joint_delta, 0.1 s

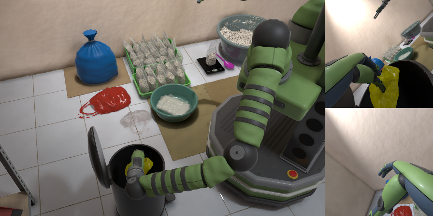R joints 3 45 -3 134 -28 -76 65, 609 -73 769, 45 88 -18, 90 -44 6, 118, tips 15 -28 141, 23 110 144, 6 110 144. L joints 114 103 82 69 137 -70 59, 325 645 366, 44 -23 -86, -56 68 -47, 0, tips 15 -28 147, 24 -42 145, 6 -41 144. Torso joints 273. Camera -245 1122 1463, 46 -52 -72, -75 -66 0

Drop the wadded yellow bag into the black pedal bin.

L487510497465498493480501t501486499i496510495m500505497
